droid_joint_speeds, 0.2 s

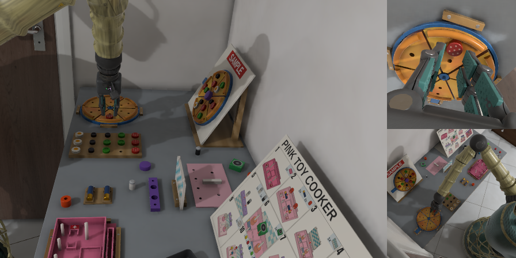R joints 129 17 41 116 -64 -30 3, 648 45 54, 10 28 -96, -93 36 1, 30. Torso joints 529. Camera 280 -1102 683, 47 73 -50, 87 -48 11

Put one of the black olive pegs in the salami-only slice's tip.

[0.15, 0.31, -0.11, 0.25, -0.06, -0.04, -0.10, 0.76, 0.002]
